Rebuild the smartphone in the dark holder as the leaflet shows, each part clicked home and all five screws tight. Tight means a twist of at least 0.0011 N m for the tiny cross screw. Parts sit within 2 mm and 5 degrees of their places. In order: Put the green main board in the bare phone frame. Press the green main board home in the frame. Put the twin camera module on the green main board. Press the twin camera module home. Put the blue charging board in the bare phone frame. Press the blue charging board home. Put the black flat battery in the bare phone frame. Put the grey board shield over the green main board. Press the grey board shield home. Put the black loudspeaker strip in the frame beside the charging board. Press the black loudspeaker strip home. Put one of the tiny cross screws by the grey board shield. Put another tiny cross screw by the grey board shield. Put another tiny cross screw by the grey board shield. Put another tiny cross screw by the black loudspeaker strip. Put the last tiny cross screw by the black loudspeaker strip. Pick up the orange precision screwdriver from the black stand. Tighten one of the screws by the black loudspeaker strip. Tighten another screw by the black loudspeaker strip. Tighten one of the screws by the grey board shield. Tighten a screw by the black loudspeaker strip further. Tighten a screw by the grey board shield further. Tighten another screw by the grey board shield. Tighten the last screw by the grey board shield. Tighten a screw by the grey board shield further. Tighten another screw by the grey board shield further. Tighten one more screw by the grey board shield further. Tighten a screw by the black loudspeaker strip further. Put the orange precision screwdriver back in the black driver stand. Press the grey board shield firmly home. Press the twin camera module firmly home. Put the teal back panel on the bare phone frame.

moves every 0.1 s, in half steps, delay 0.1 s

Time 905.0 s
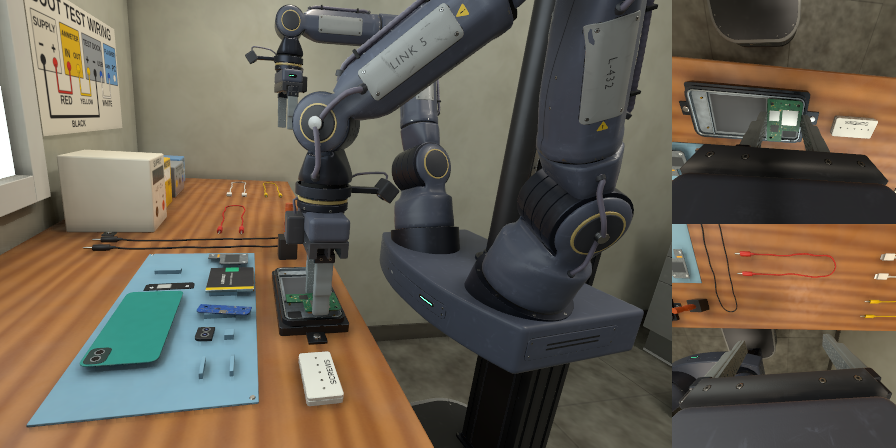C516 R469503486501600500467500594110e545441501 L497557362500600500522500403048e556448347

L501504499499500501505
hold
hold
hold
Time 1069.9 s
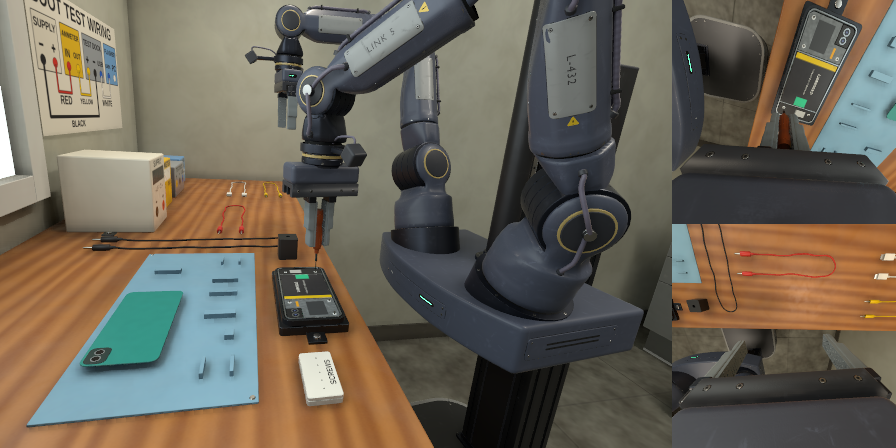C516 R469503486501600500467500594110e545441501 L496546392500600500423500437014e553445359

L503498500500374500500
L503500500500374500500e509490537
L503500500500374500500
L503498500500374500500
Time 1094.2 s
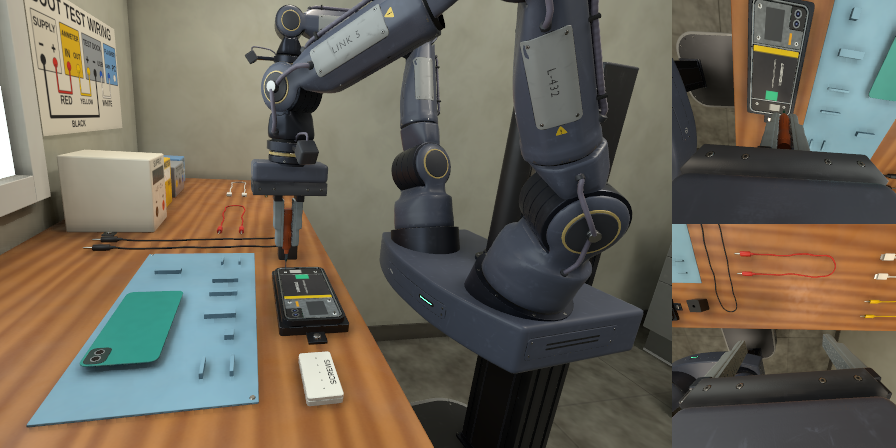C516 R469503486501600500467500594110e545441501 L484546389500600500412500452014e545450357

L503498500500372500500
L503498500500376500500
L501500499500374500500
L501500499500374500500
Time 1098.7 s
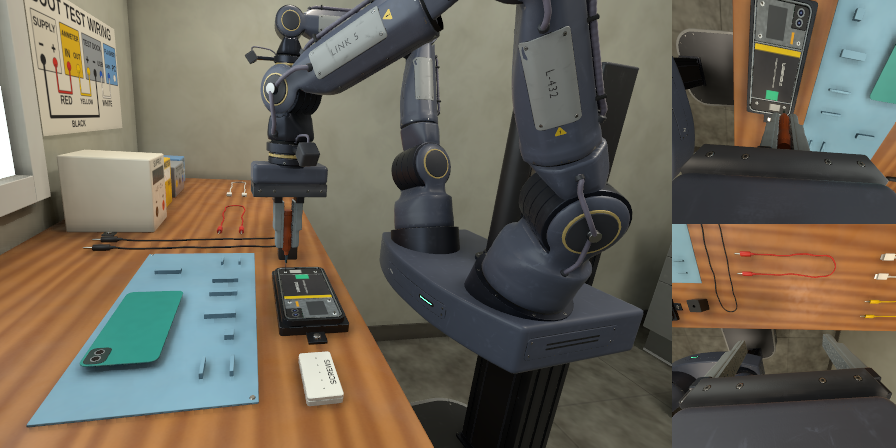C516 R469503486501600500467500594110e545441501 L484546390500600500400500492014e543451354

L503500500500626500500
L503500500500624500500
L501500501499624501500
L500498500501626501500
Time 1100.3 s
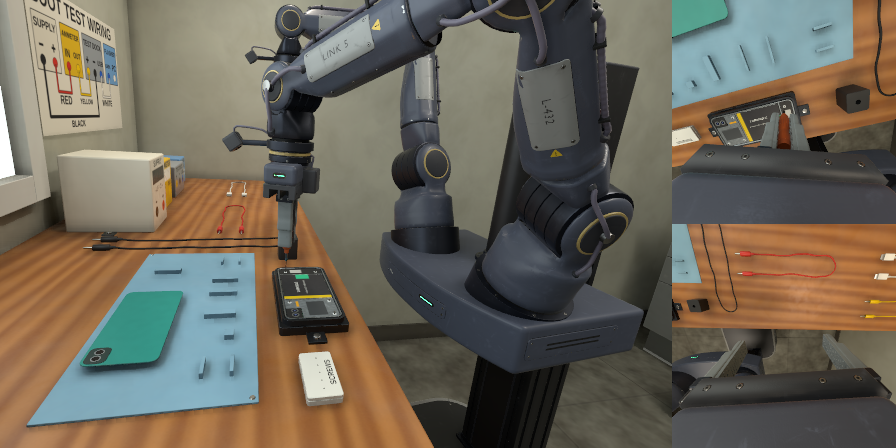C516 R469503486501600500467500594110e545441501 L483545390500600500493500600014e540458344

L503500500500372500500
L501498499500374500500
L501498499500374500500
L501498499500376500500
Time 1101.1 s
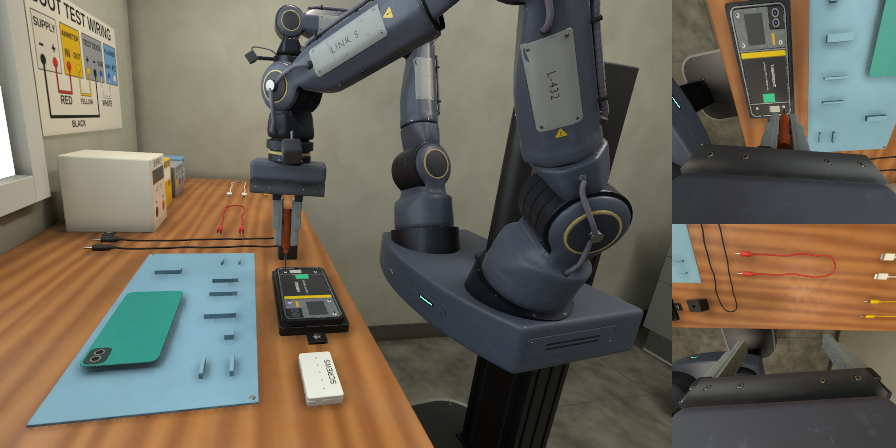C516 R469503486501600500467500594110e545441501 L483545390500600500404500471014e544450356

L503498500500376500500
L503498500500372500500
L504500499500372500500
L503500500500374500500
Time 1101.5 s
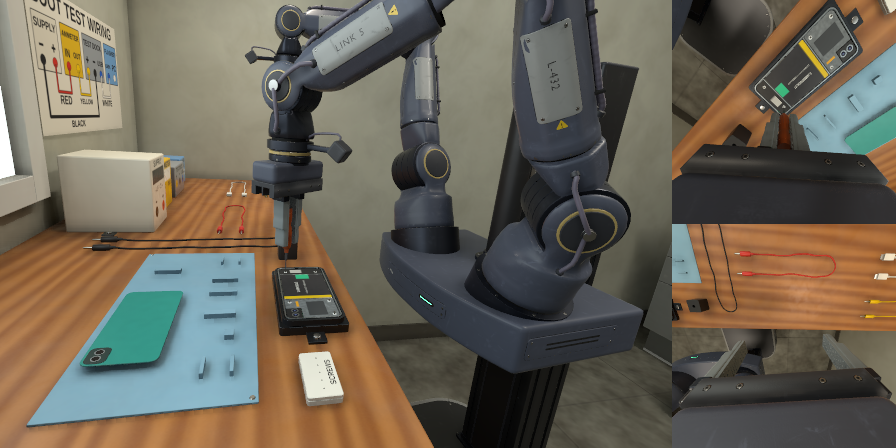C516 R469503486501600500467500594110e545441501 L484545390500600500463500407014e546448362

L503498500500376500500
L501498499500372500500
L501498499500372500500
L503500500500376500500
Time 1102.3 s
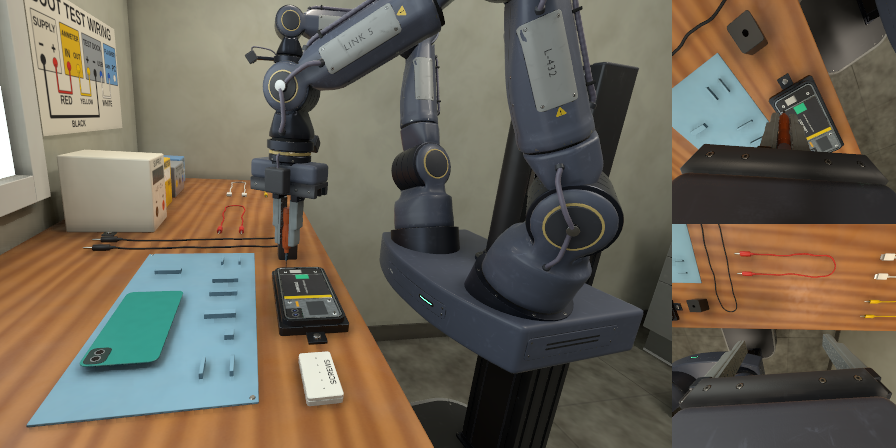C516 R469503486501600500467500594110e545441501 L484545390500600500599500484014e549445377

L503500500500376500500
L501498499500374500500
L503498500500376500500
L501500499500374500500
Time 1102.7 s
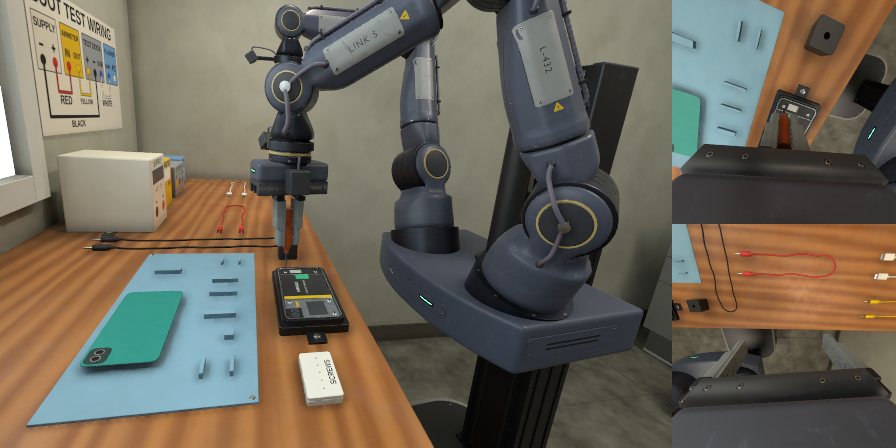C516 R469503486501600500467500594110e545441501 L483545390500600500575500566014e550445386

L501500499500382500500
L501500499500424500500
L503498500500468500500
L503500500
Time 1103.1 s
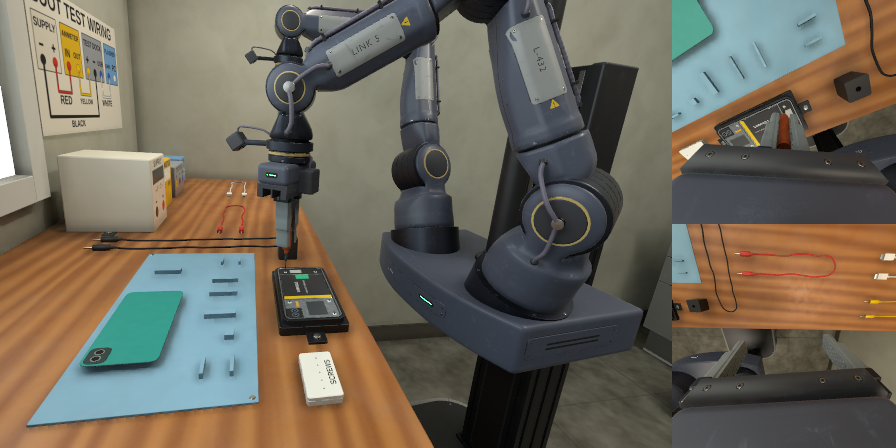C516 R469503486501600500467500594110e545441501 L483546390500600500528500596014e550445392

hold
hold
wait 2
L501500499500508500500
L501502499500548500500
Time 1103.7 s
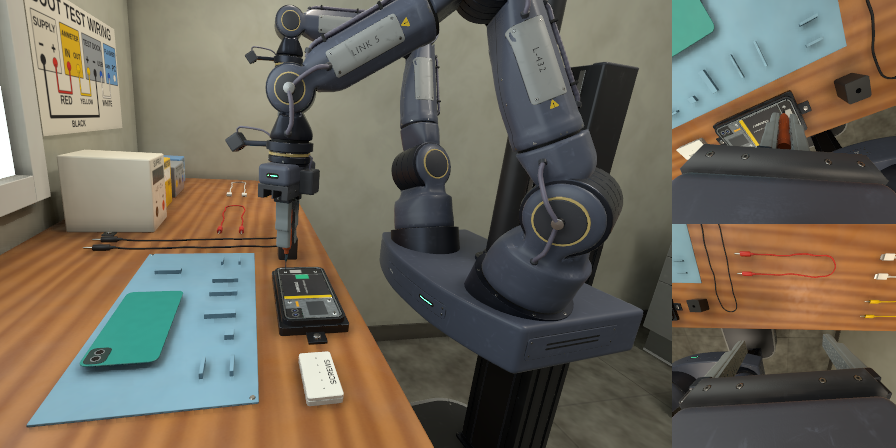C516 R469503486501600500467500594110e545441501 L483546390500600500529500596014e550445392

L503502500500594500500
L504500499500618500500
L504498499501626501500
L501498499501626501500
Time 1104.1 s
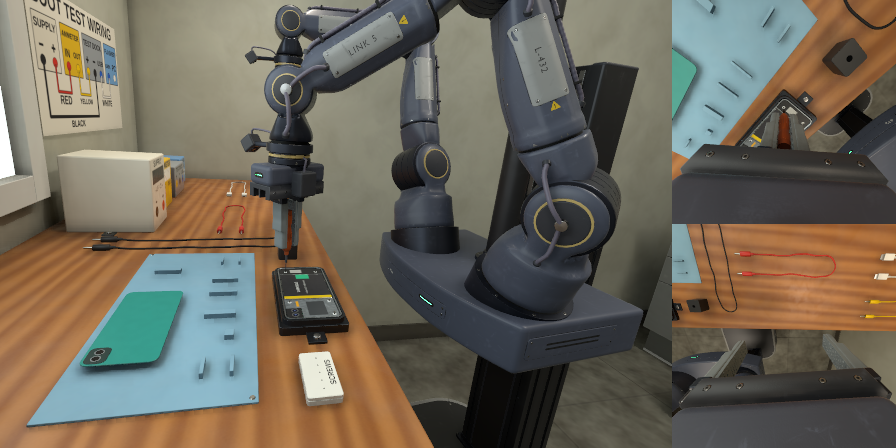C516 R469503486501600500467500594110e545441501 L483546390500600500581500559014e549445384

L501498499500626500500
L501500499500628500500
L503498500500628500500
L503498500500626500500
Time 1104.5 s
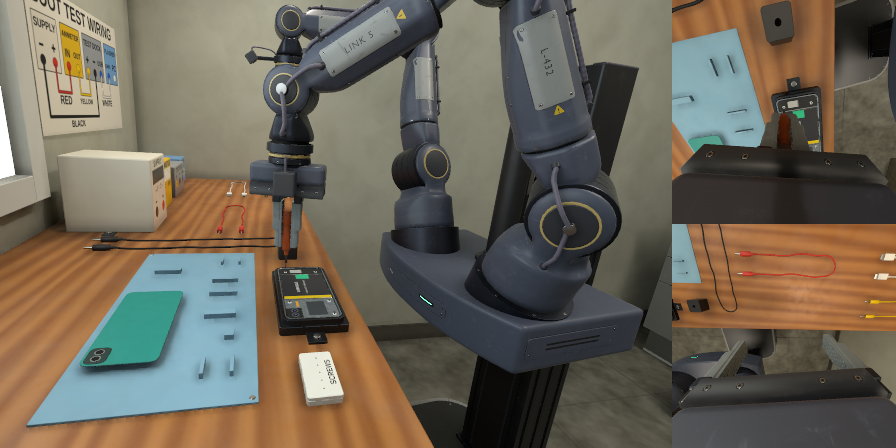C516 R469503486501600500467500594110e545441501 L483546390500600500596500473014e548445375

L504498499500624500500
L503500497500626500500
L501498499500626500500
L501498499500626500500
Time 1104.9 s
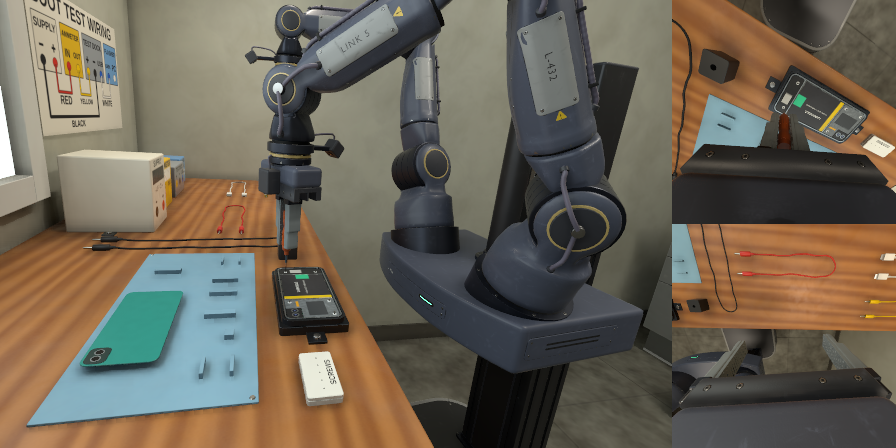C516 R469503486501600500467500594110e545441501 L484546390500600500539500408014e547446367

L501498499500624500500
L503500500500624500500
L503500500500626500500
L503500500500628500500
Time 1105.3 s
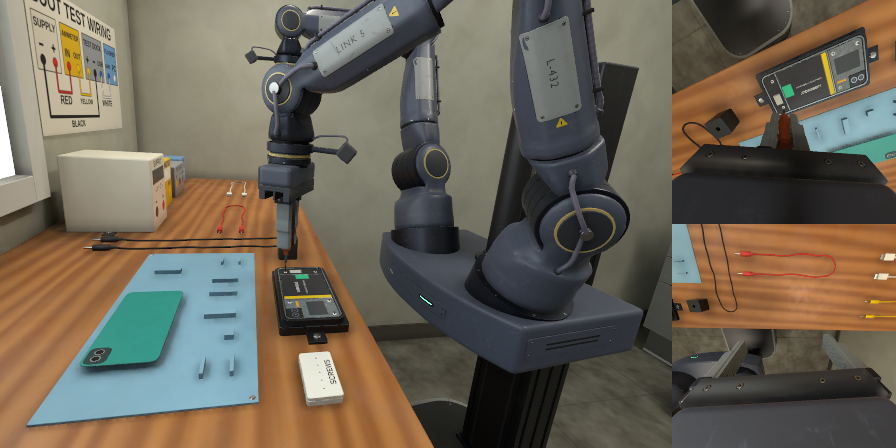C516 R469503486501600500467500594110e545441501 L484546390500600500454500411014e545449360

L501498499500628500500
L500498500500624500500
L500498500500624500500
L503500500500624500500
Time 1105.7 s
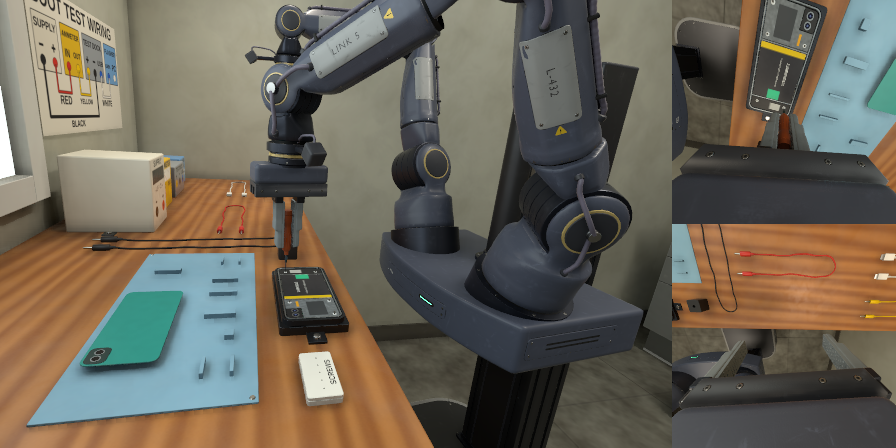C516 R469503486501600500467500594110e545441501 L483546390500600500402500481014e543452354

L503500500500626500500
L503500500500624500500
L501498501500626500500
L503498500500626500500
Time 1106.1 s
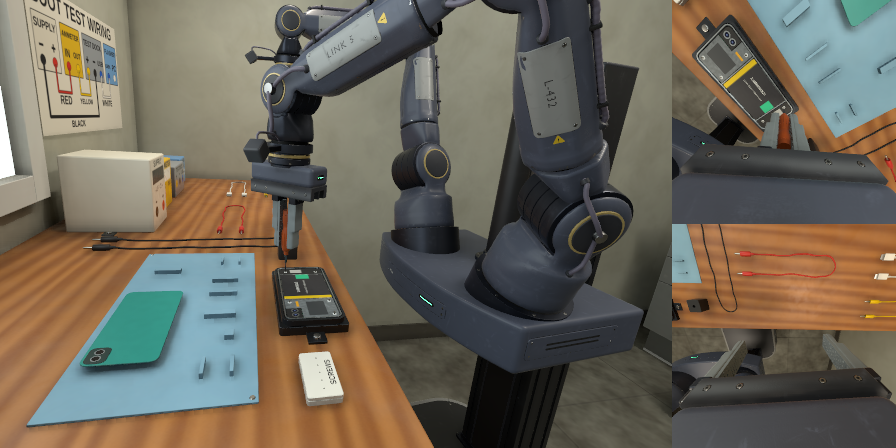C516 R469503486501600500467500594110e545441501 L483546390500600500424500565014e541455348

L501498499501624501500
L501500499500624500500
L503500500500616500500
L501500501500578500500
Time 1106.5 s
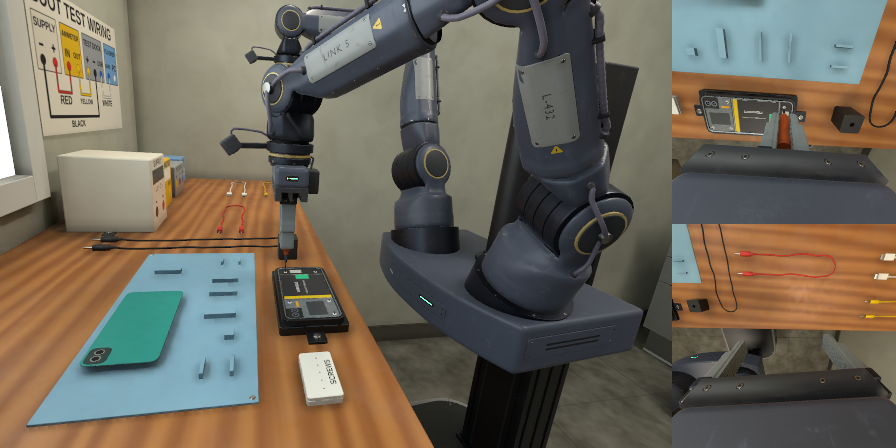C516 R469503486501600500467500594110e545441501 L483546390500600500502500600014e539460342

L503498500500532500500
L503498500500506500500
hold
hold
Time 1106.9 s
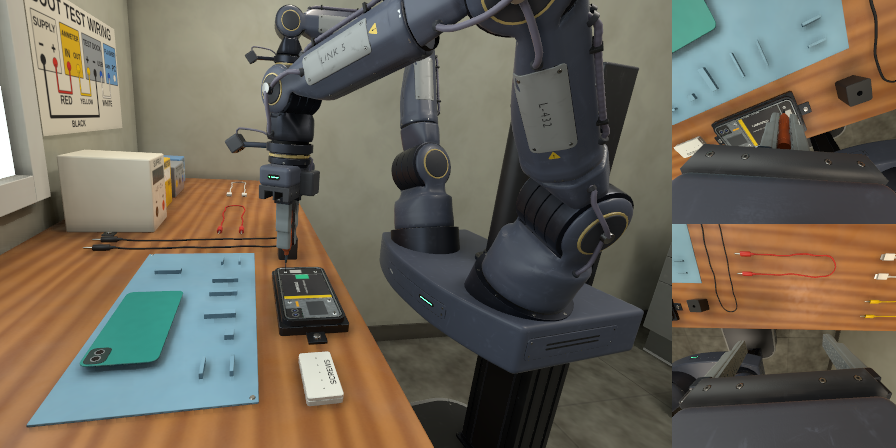C516 R469503486501600500467500594110e545441501 L483546390500600500525500597014e539460342

L501494499
L501492499500492500500
L501494499500452500500
L503496500500406500500
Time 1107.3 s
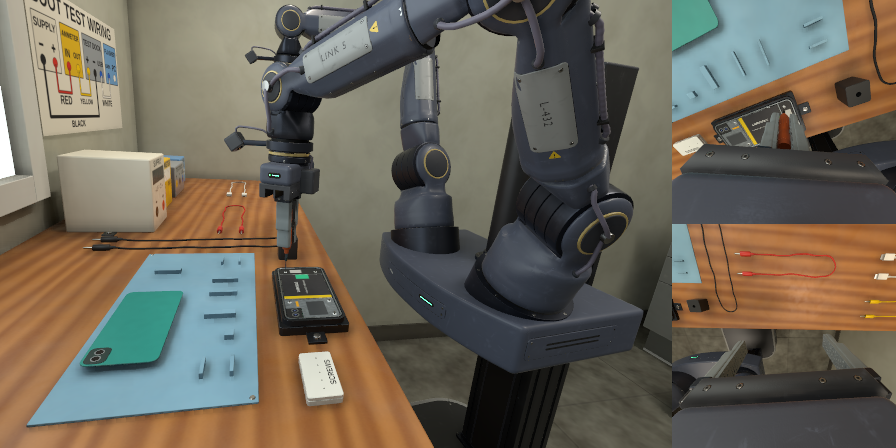C516 R469503486501600500467500594110e545441501 L483545390500600500513500599014e539460342

L503498500500378500500
L503498500500374500500
L501498499499374501500
L501498499499376501500
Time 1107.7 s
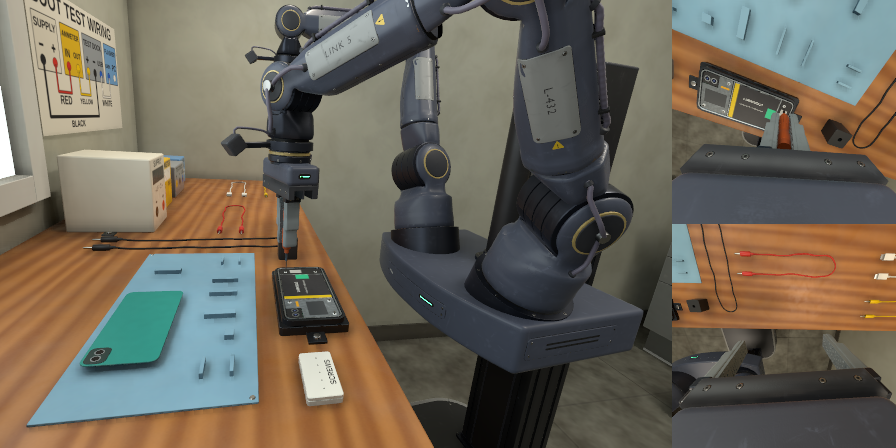C516 R469503486501600500467500594110e545441501 L483545390500600500432500574014e542455348

L501500499500374500500
L501498499501374501500
L503498500500376500500
L503498500500376500500
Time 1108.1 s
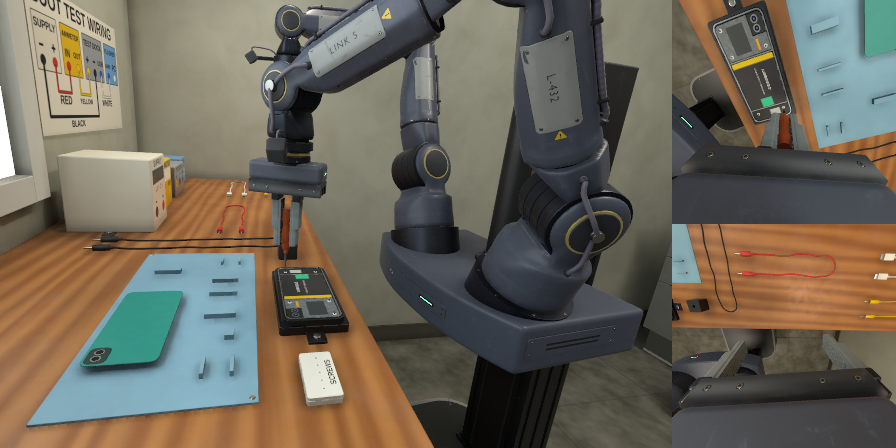C516 R469503486501600500467500594110e545441501 L483545390500600500400500494014e544451354

L503498500500374500500
L503498500500372500500
L503498500500372500500
L503498500500374500500
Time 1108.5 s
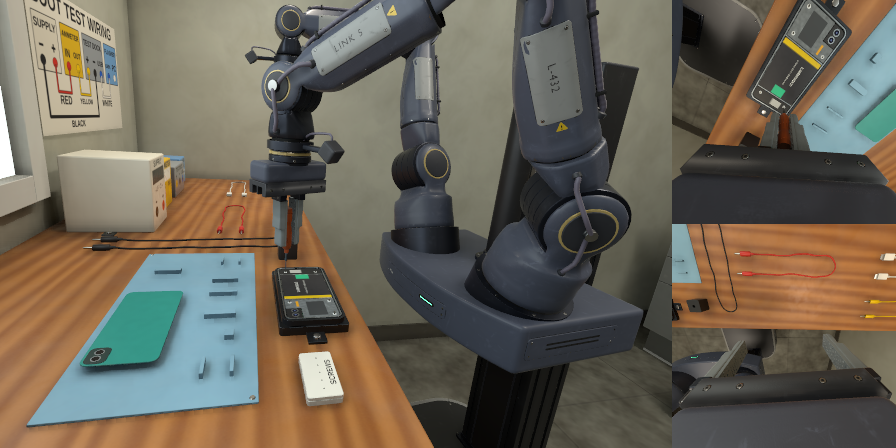C516 R469503486501600500467500594110e545441501 L484545390500600500442500418014e545448361

L503498500500374500500
L503500500500374500500
L501500499500374500500
L503498500500374500500
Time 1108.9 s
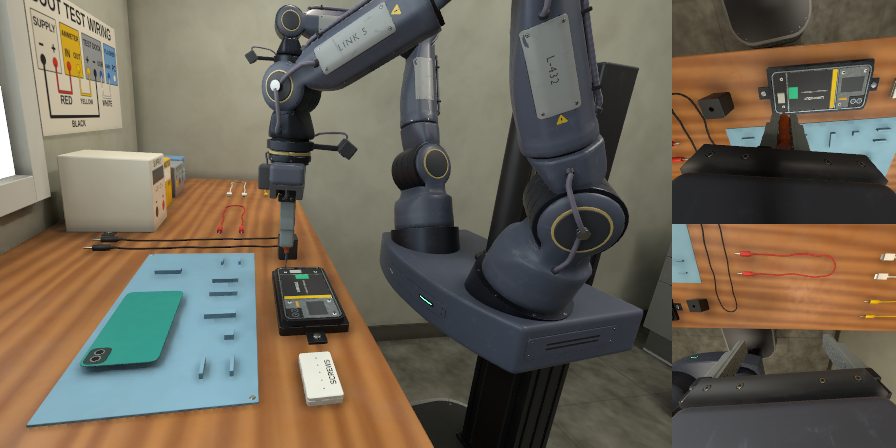C516 R469503486501600500467500594110e545441501 L484545390500600500528500404014e547446367

L503498500501374501500
L503498500500374503500
L501500499500372500500
L501498499500374500500
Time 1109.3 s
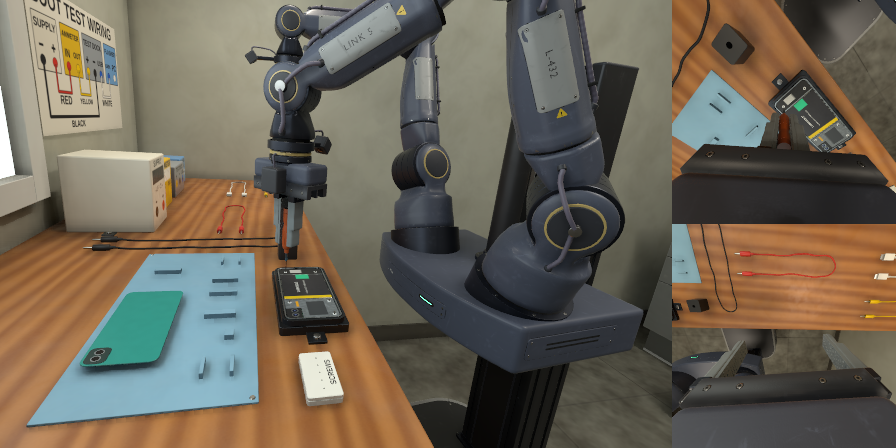C516 R469503486501600500467500594110e545441501 L484545390500600500592500461014e548445375

L501498499500374500500
L503498500500374500500
L501500501500374500500
L500500500500376500500
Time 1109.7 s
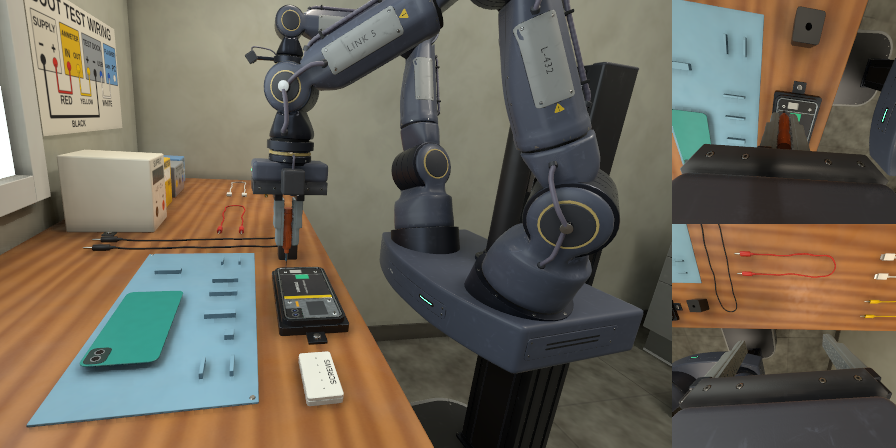C516 R469503486501600500467500594110e545441501 L483545390500600500588500548014e549444383

L501500499500374500500e502504541
L501500499500382500500
L503500500499424501500e502504538
L503498500499472501500
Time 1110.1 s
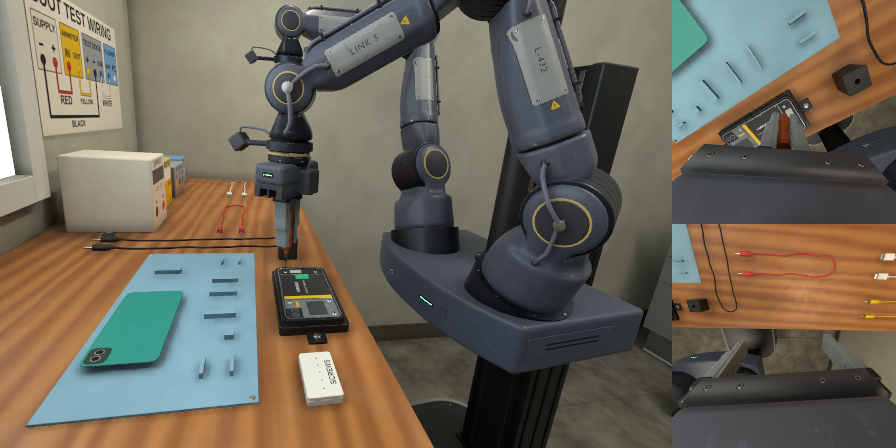C516 R469503486501600500467500594110e545441501 L483546390500600500530500595014e550445392

hold
hold
L501502499
L501502499500508500500
L501502499500548500500
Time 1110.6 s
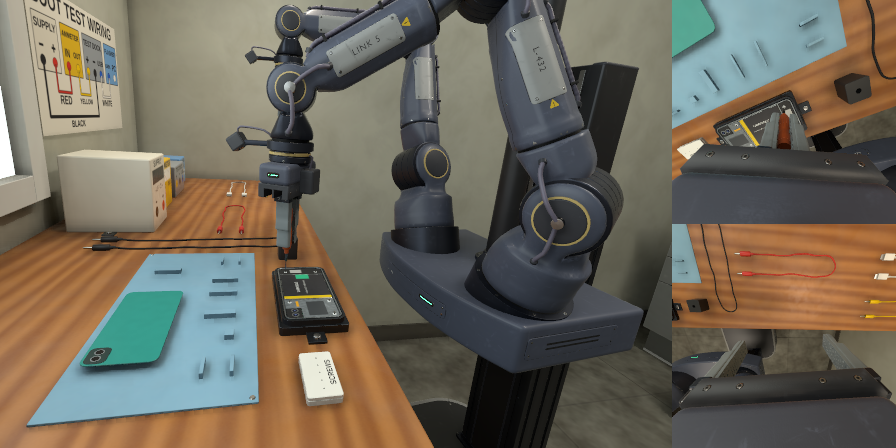C516 R469503486501600500467500594110e545441501 L483546390500600500528500596014e550445392

L501500499500594500500
L503500497500622500500
L504500499500626500500
L503498500500626500500
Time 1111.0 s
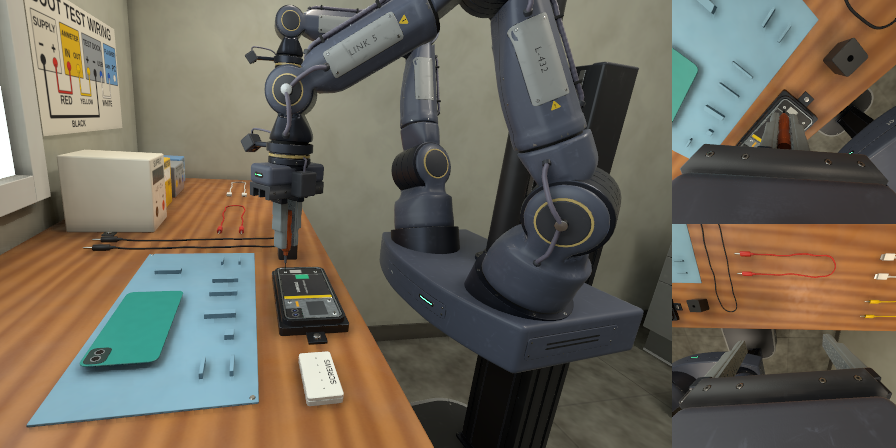C516 R469503486501600500467500594110e545441501 L483546390500600500581500559014e549445384

L503498500501626499500
L501500499501626499500
L503500497500626500500
L503498500500626500500
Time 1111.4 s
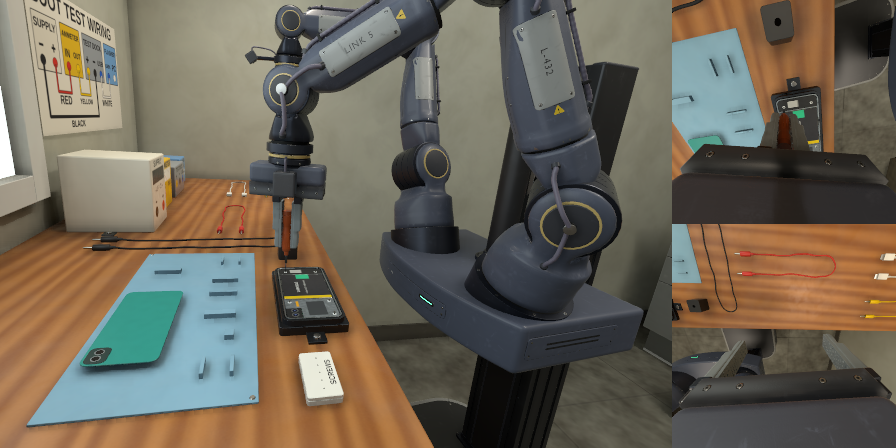C516 R469503486501600500467500594110e545441501 L483546390500600500597500474014e548445375

L503498500500628500500
L501498499500628500500
L503500497500624500500
L503500500500624500500
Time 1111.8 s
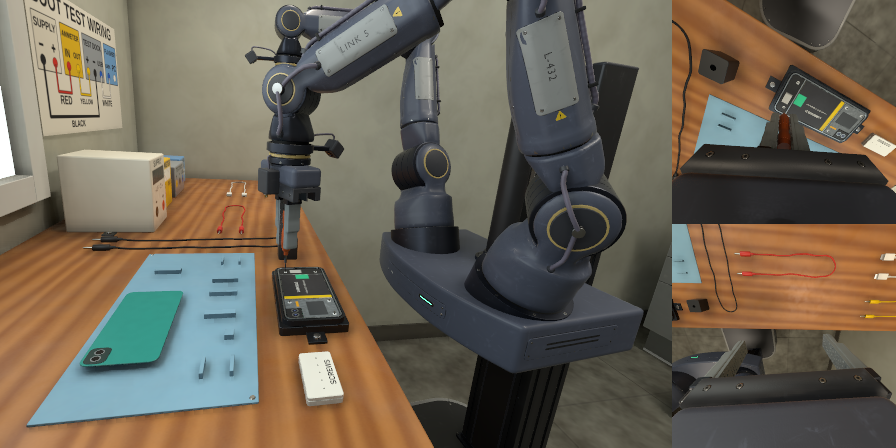C516 R469503486501600500467500594110e545441501 L483546390500600500540500408014e547446367

L503498500500628500500
L501498499500624500500
L501498499500626500500
L501500499500626500500
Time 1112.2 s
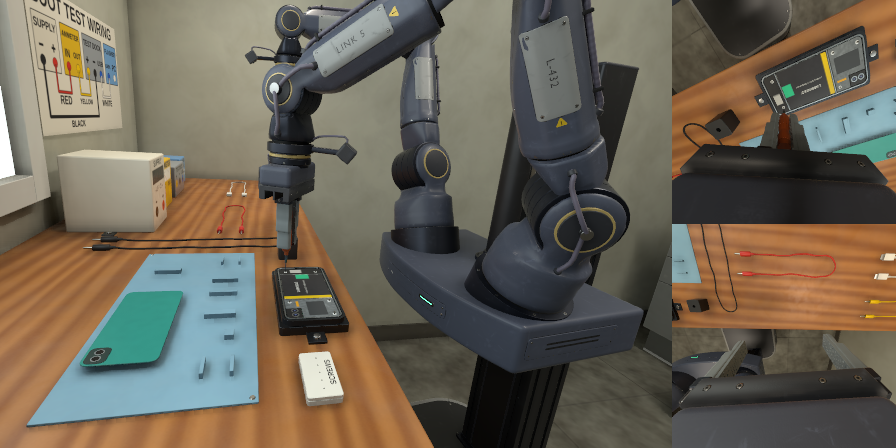C516 R469503486501600500467500594110e545441501 L483546390500600500454500411014e545449360

L503500500500628500500
L503500500500626500500
L503498500500626500500
L500498500500624500500
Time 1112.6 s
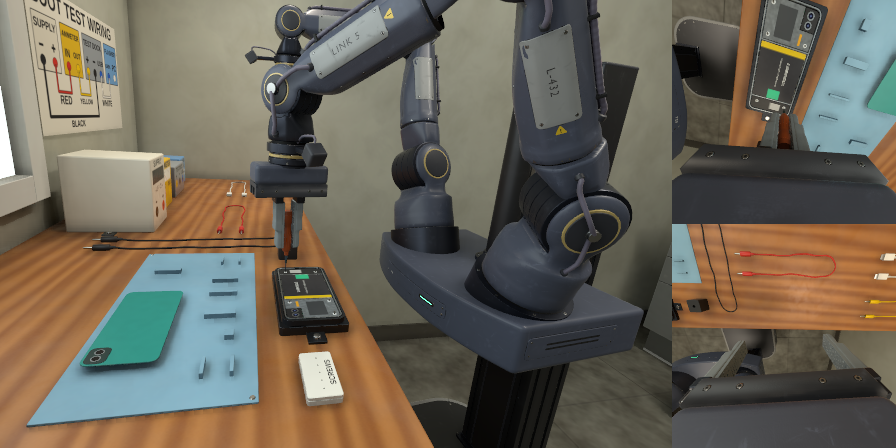C516 R469503486501600500467500594110e545441501 L484546390500600500402500481014e543451354

L500500500500626500500
L503500500500628500500
L503498500500626500500
L503498500500626500500
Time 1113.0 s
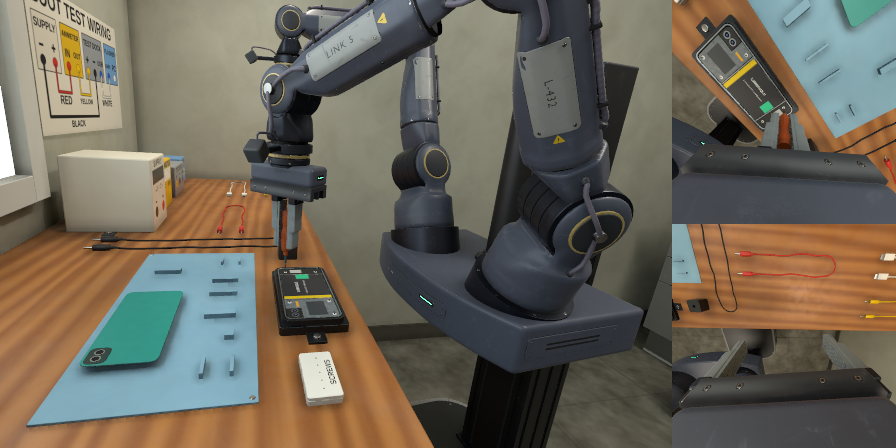C516 R469503486501600500467500594110e545441501 L483546390500600500423500564014e541455348

L500500500500626500500
L501500499500626500500
L503498500501620501500
L503498500501578501500
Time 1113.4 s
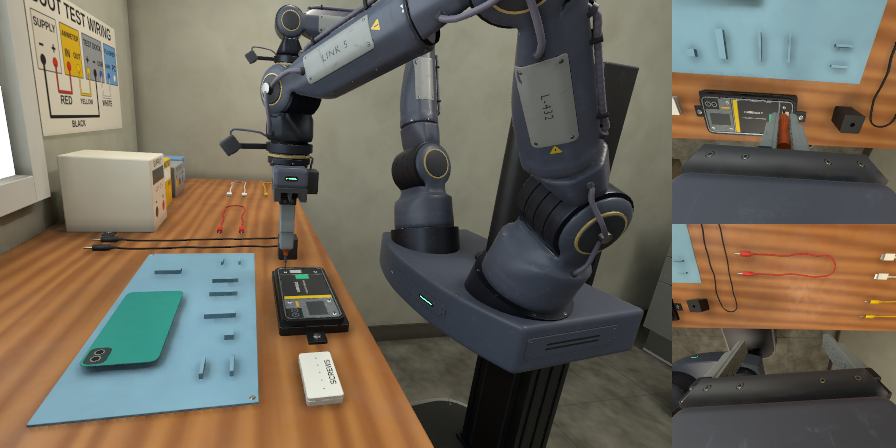C516 R469503486501600500467500594110e545441501 L483546390500600500502500600014e539460342

hold
hold
L503500500500500500500
hold
L503498500
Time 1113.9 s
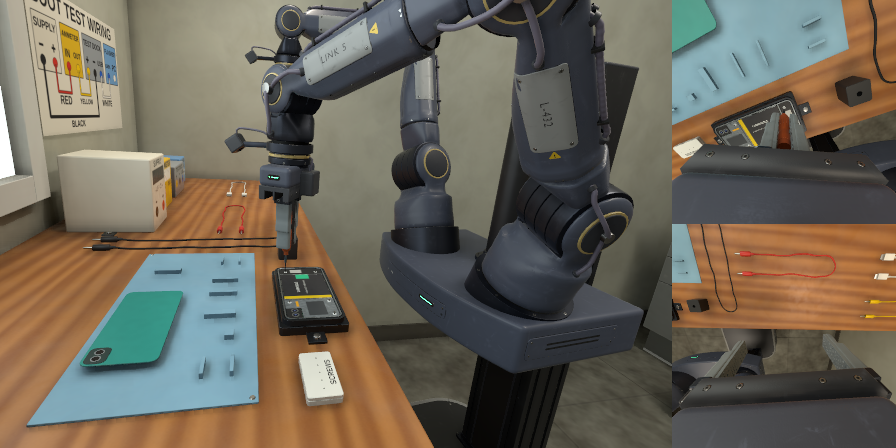C516 R469503486501600500467500594110e545441501 L483546390500600500525500597014e539460341

L501490499
L501484499500496500500
L504480493500474500500
L505484486500450500500
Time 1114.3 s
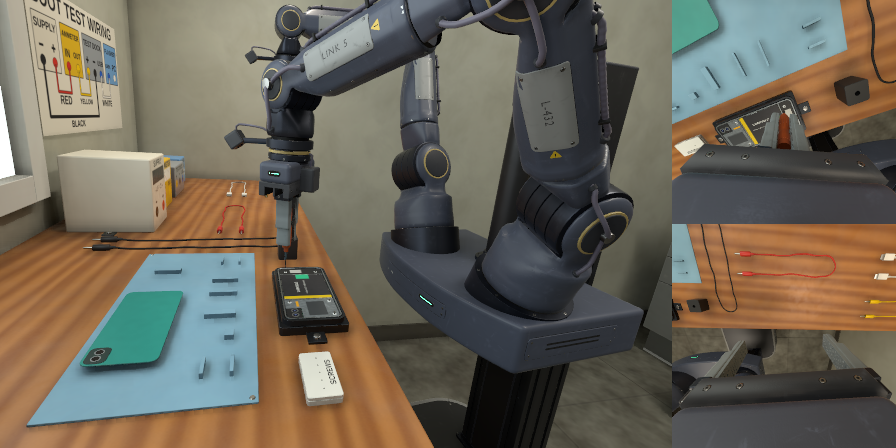C516 R469503486501600500467500594110e545441501 L483544389500600500519500598014e540459342

L504488484500424500500
L505494486500408500500
L504494487500398500500
L505496486500396500500
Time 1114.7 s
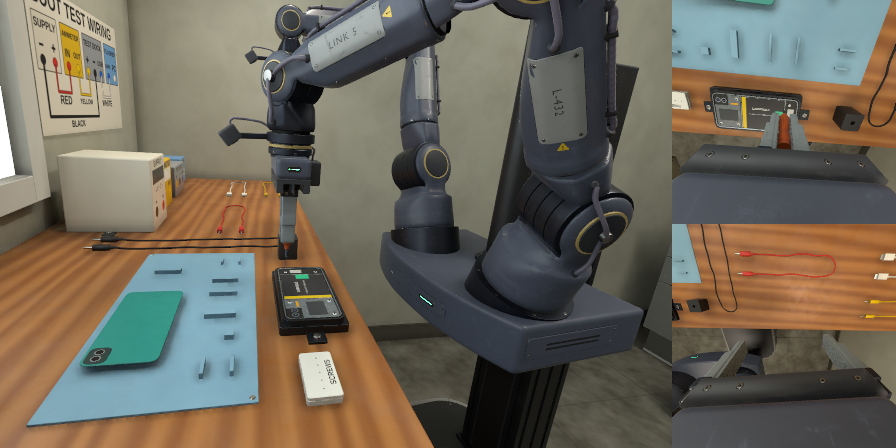C516 R469503486501600500467500594110e545441501 L484542386500600500459500591014e544455344

L505496486500396500500
L505498486500396500500
L504496487500396500500
L505498486500396500500
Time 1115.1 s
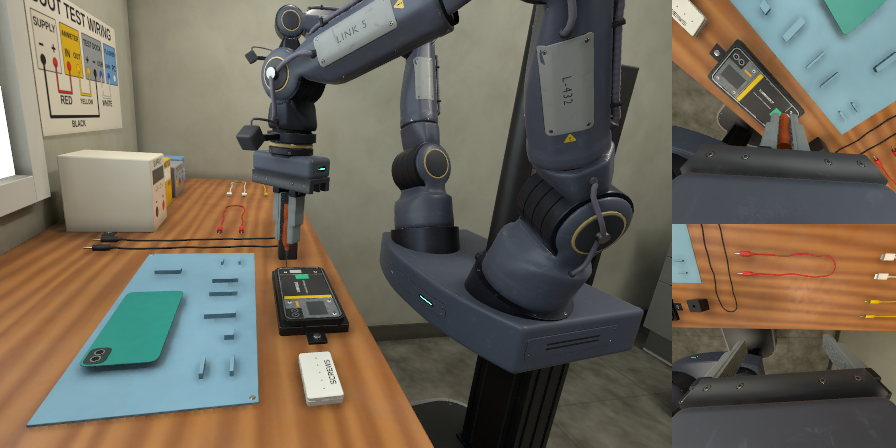C516 R469503486501600500467500594110e545441501 L485542383500600500408500540014e547452348

L505496486500396500500
L505498486500396500500
L505498486500396500500
L505498486500398500500
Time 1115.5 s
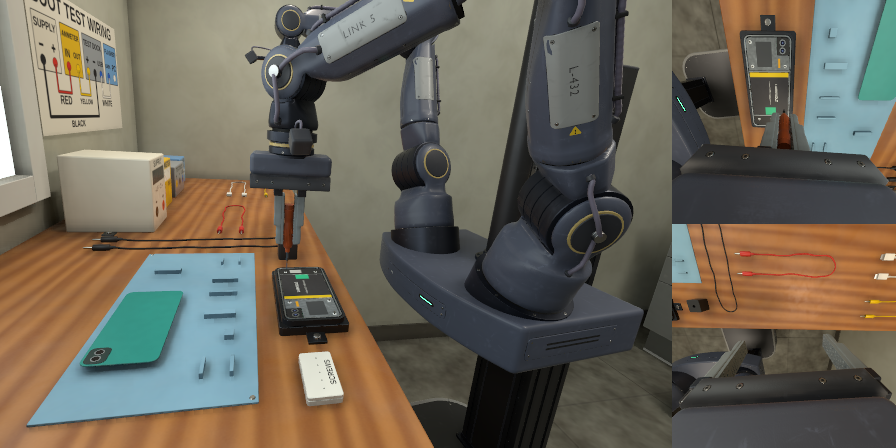C516 R469503486501600500467500594110e545441501 L485542381500600500405500468014e550449351

L505498486500396500500
L505500486500396500500
L504498487500396500500
L504498487500398500500
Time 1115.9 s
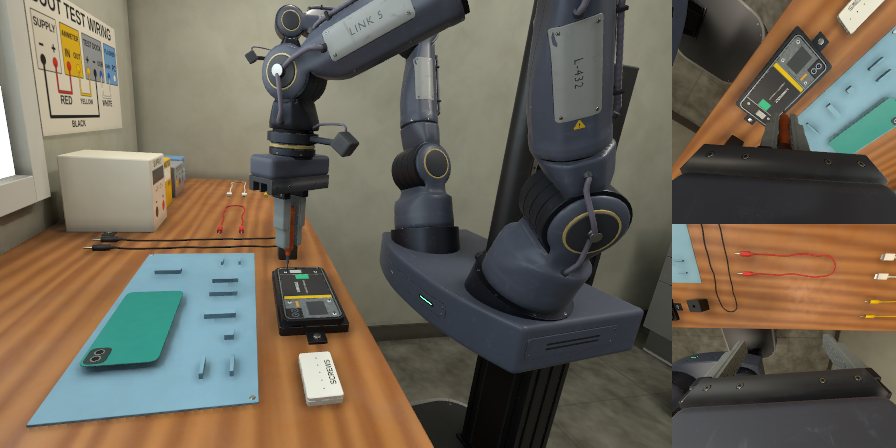C516 R469503486501600500467500594110e545441501 L486542378500600500452500412014e551447355

L505498486500398500500
L505500486500398500500
L505500486500394500500
L504500487500396500500
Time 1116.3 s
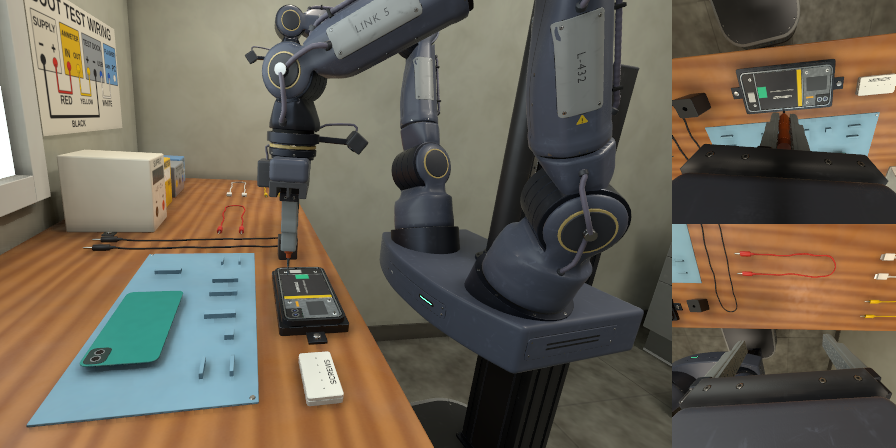C516 R469503486501600500467500594110e545441501 L486542375500600500523500403014e553445359

L505498486500396500500
L505498486501396501500
L505500486500396503500
L504500487500396500500
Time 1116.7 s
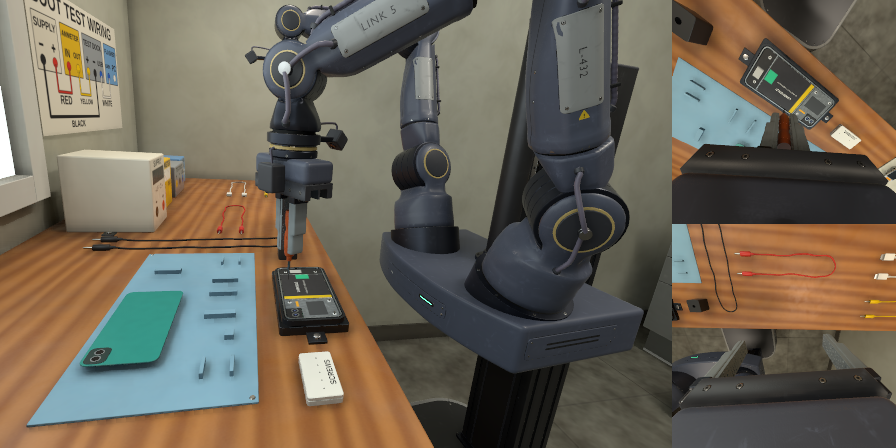C516 R469503486501600500467500594110e545441501 L487542372500600500582500443014e554444362

L504500487500398500500
L505502486500396500500
L505502486500398500500
L505502486500396500500
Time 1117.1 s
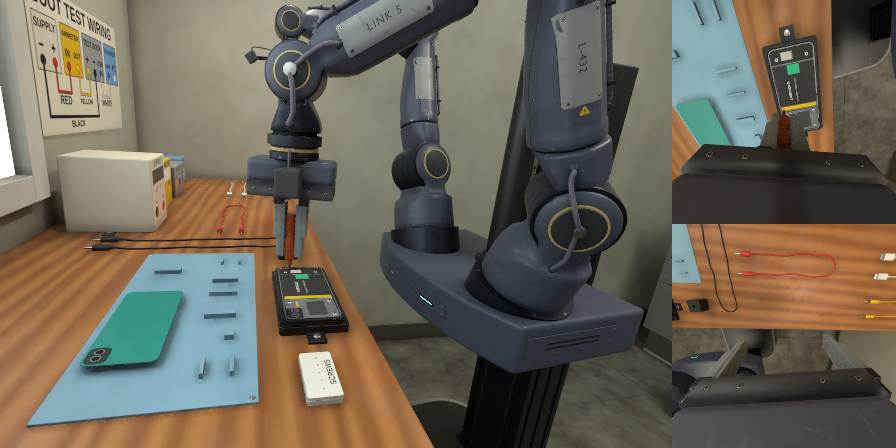C516 R469503486501600500467500594110e545441501 L487542369500600500599500514014e554443367

L504500487500398500500
L505502486500396500500
L505502486500396500500
L505504486500398500500
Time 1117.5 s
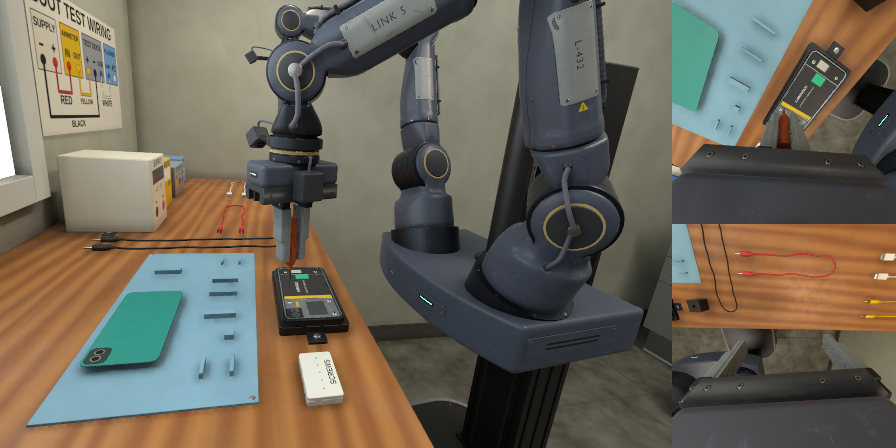C516 R469503486501600500467500594110e545441501 L488543367500600500565500576014e554442372

L505504489499406501500
L504504490499418501500
L503504494500438500500
L503506494500460500500e489506526
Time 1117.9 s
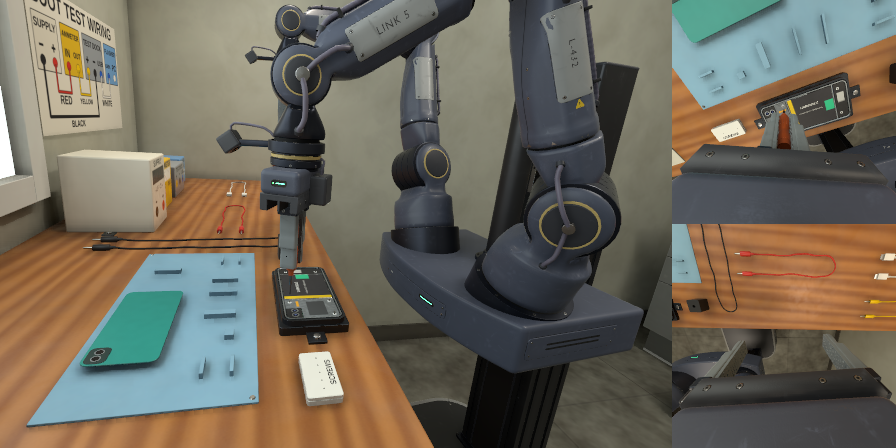C516 R469503486501600500467500594110e545441501 L488544365500600500512500599014e553443377

L501504496500480500500
hold
hold
hold
L503500500e497502509
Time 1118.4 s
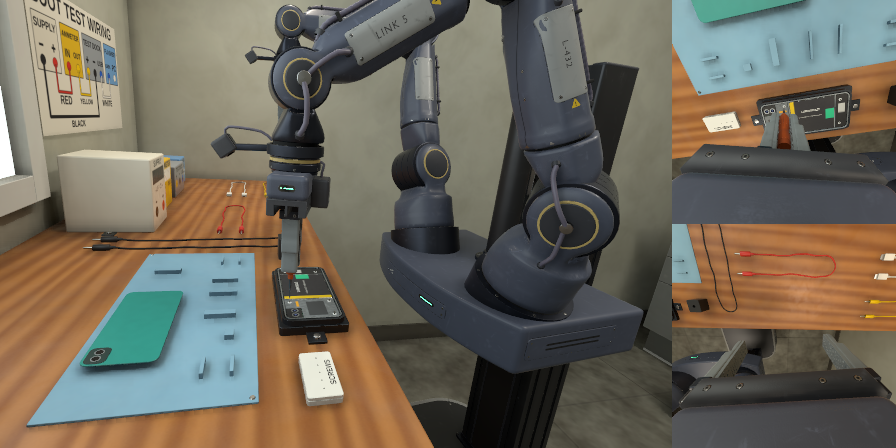C516 R469503486501600500467500594110e545441501 L488545364500600500503500600014e552443379

L503504500e495502514
hold
hold
hold
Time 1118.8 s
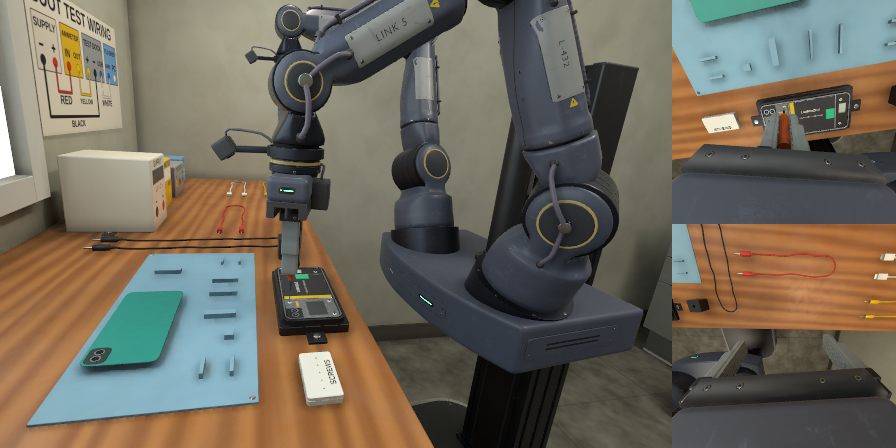C516 R469503486501600500467500594110e545441501 L488546364500600500503500600014e552443381

L503500500500524500500
L503500503500548500500
L501500501500560500500
L503500500500564500500
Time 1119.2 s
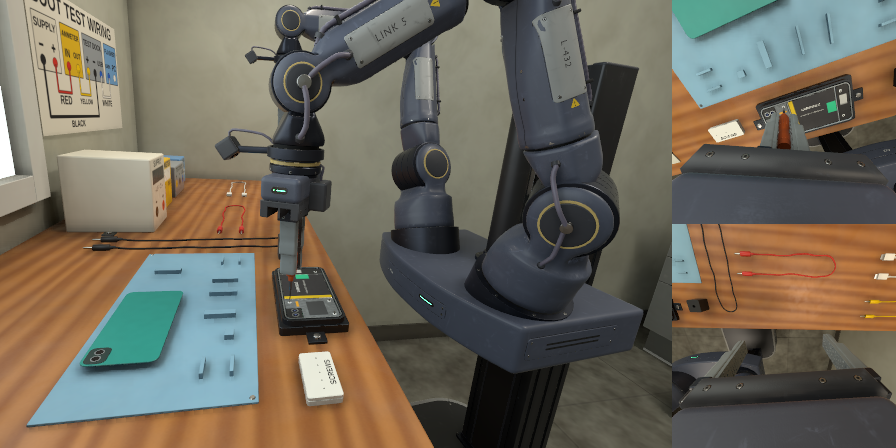C516 R469503486501600500467500594110e545441501 L488546365500600500530500595014e552443378

L501500499500564500500
L503498500500562500500
L503498500501562501500
L503498500501562501500
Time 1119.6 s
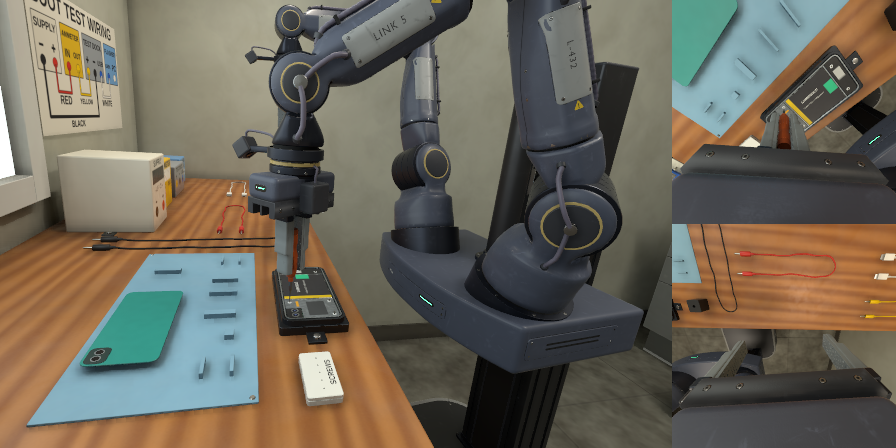C516 R469503486501600500467500594110e545441501 L488546365500600500569500573014e553443373

L503500497500562500500
L501500499500562500500
L503498500500562500500
L503498500500562500500
